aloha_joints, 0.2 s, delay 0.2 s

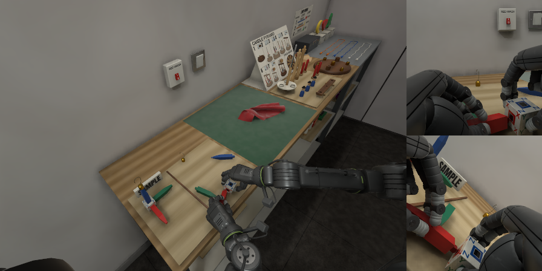R joints 27 16 -63 102 2 -47 38, 468 96 882, 26 26 -93, 74 56 37, 26, tips 14 21 104, 20 60 105, 5 59 105, -8 36 47, -19 35 43. L joints -5 45 -49 120 -55 -52 133, 428 148 885, 65 -44 -63, -75 -50 -43, 4, tips 15 -30 103, 20 -45 104, 3 -49 105, -9 -36 47, -18 -35 43. Torso joints 792. Camera 151 293 1460, 70 -25 -67, -40 -91 -7
[-0.081, 0.791, -0.858, 2.094, -0.968, -0.906, 2.324, 0.05, 0.015, -0.030, 0.103, 0.020, -0.045, 0.104, 0.003, -0.049, 0.105, -0.009, -0.036, 0.047, -0.018, -0.035, 0.043, 0.474, 0.282, -1.100, 1.775, 0.031, -0.828, 0.665, 0.32, 0.014, 0.021, 0.104, 0.020, 0.060, 0.105, 0.005, 0.059, 0.105, -0.008, 0.036, 0.047, -0.019, 0.035, 0.043, 0.792]

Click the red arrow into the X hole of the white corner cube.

[-0.110, 0.822, -0.844, 2.109, -0.984, -0.903, 2.354, 0.00, 0.012, -0.045, 0.097, 0.019, -0.043, 0.103, 0.004, -0.035, 0.097, -0.009, -0.036, 0.047, -0.018, -0.035, 0.043, 0.473, 0.279, -1.105, 1.767, 0.033, -0.824, 0.663, 0.14, 0.018, 0.039, 0.099, 0.019, 0.047, 0.102, 0.005, 0.049, 0.102, -0.008, 0.036, 0.047, -0.018, 0.036, 0.042, 0.791]
